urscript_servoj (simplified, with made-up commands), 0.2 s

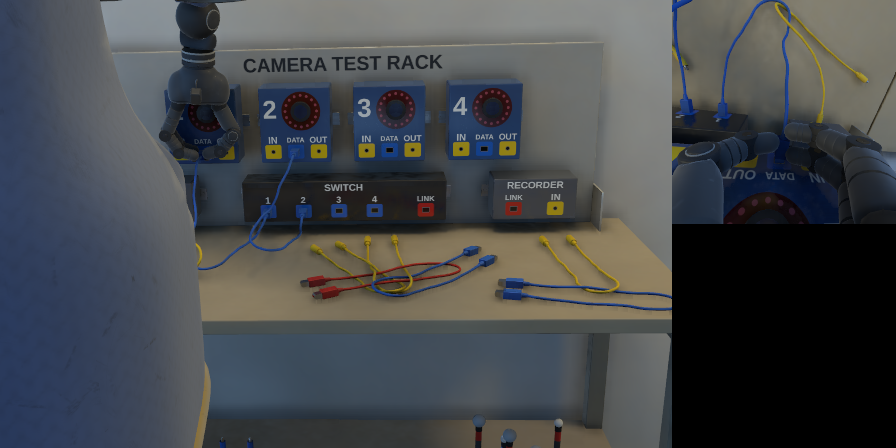R joints 101 21 -115 72 -64 12 56, 978 -110 971, 13 8 -99, 3 100 8, 6, tips 0 -17 160, 15 10 160, -15 13 161. Torso joints 748. Camera -501 -284 1294, 95 -5 -30, -6 -100 -3
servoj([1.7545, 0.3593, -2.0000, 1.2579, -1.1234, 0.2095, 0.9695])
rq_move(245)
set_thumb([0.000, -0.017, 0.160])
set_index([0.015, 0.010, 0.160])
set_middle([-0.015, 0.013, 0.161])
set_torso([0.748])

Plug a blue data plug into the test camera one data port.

servoj([1.7525, 0.3529, -2.0012, 1.2396, -1.1236, 0.2161, 0.9600])
rq_move(255)
set_thumb([0.000, 0.003, 0.147])
set_index([0.015, -0.004, 0.151])
set_middle([-0.015, -0.004, 0.151])
